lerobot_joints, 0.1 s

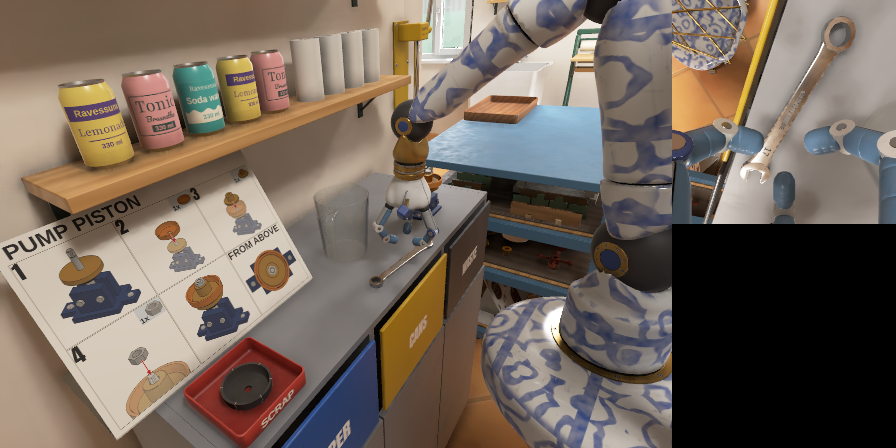R joints 30 12 32 121 -9 46 11, 436 -10 58, 5 0 -100, 100 -6 5, 36, tips 0 -26 133, 22 13 133, -22 13 132. Torso joints 511. Base. Camera 62 588 485, 61 -64 -48, -75 -66 -8
{"j1.pos": 30.4, "j2.pos": 11.9, "j3.pos": 32.1, "j4.pos": 121.2, "j5.pos": -9.1, "j6.pos": 46.1, "j7.pos": 10.7, "grip.pos": 25, "thumb_x.pos": 0.0, "thumb_y.pos": -25.9, "thumb_z.pos": 132.6, "index_x.pos": 22.3, "index_y.pos": 13.1, "index_z.pos": 132.8, "middle_x.pos": -22.4, "middle_y.pos": 13.2, "middle_z.pos": 132.4, "t1.pos": 510.7, "forward.pos": 0.0, "left.pos": 0.0, "turn_left.pos": 0.0}

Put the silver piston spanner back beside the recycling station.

{"j1.pos": 34.0, "j2.pos": -0.7, "j3.pos": 32.3, "j4.pos": 127.4, "j5.pos": 0.0, "j6.pos": 44.9, "j7.pos": 2.0, "grip.pos": 41, "thumb_x.pos": 0.0, "thumb_y.pos": -39.2, "thumb_z.pos": 141.7, "index_x.pos": 34.1, "index_y.pos": 19.7, "index_z.pos": 142.3, "middle_x.pos": -33.7, "middle_y.pos": 19.3, "middle_z.pos": 141.9, "t1.pos": 510.8, "forward.pos": -0.1, "left.pos": 0.0, "turn_left.pos": 0.0}
